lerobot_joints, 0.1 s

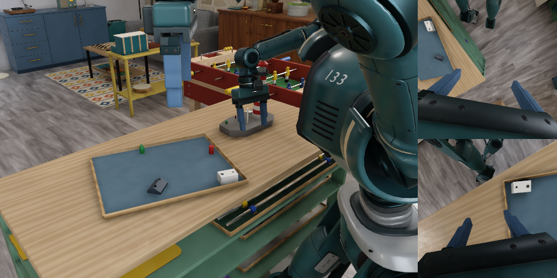R joints 69 105 -80 135 100 -80 89, 229 -360 150, -13 19 -97, 87 49 -2, 69. L joints 148 35 -115 96 -44 98 -126, 383 163 453, 0 0 -100, 0 100 0, 110. Torso joints 431. Base. Camera 310 679 622, 5 -89 -45, -100 -5 -1
{"right_j1.pos": 68.8, "right_j2.pos": 105.3, "right_j3.pos": -79.8, "right_j4.pos": 135.1, "right_j5.pos": 100.2, "right_j6.pos": -79.9, "right_j7.pos": 88.7, "right_grip.pos": 63, "left_j1.pos": 147.7, "left_j2.pos": 35.3, "left_j3.pos": -114.8, "left_j4.pos": 96.4, "left_j5.pos": -44.3, "left_j6.pos": 98.0, "left_j7.pos": -126.1, "left_grip.pos": 100, "t1.pos": 430.8, "forward.pos": 0.0, "left.pos": 0.0, "turn_left.pos": 0.0}

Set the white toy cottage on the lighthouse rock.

{"right_j1.pos": 66.3, "right_j2.pos": 94.3, "right_j3.pos": -80.9, "right_j4.pos": 132.9, "right_j5.pos": 96.2, "right_j6.pos": -75.8, "right_j7.pos": 100.3, "right_grip.pos": 63, "left_j1.pos": 147.7, "left_j2.pos": 35.3, "left_j3.pos": -114.8, "left_j4.pos": 96.4, "left_j5.pos": -44.2, "left_j6.pos": 98.0, "left_j7.pos": -126.1, "left_grip.pos": 100, "t1.pos": 430.6, "forward.pos": 0.2, "left.pos": 0.2, "turn_left.pos": 0.0}
